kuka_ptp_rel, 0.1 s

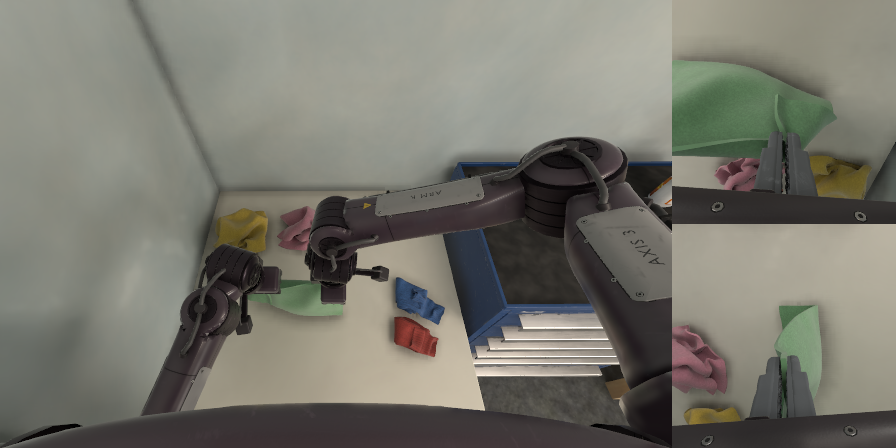R joints 79 10 -112 94 -64 -27 83, 431 5 989, 26 0 -97, -97 1 -26, 4. L joints -14 7 -13 115 -3 -85 17, 418 165 988, 26 0 -97, 1 100 0, 3. Torso joints 943. Base. Head 0 54. Camera 128 1 1644, 58 0 -81, 0 -100 0

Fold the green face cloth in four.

R: PTP_REL {A1 -1.11, A2 -0.23, A3 -0.72, A4 0.14, A5 0.58, A6 -0.60, A7 0.40}
R: GRIP(6.0)
L: PTP_REL {A1 -1.52, A2 0.38, A3 -0.23, A4 -0.11, A5 0.25, A6 1.04, A7 0.36}
L: GRIP(0.0)
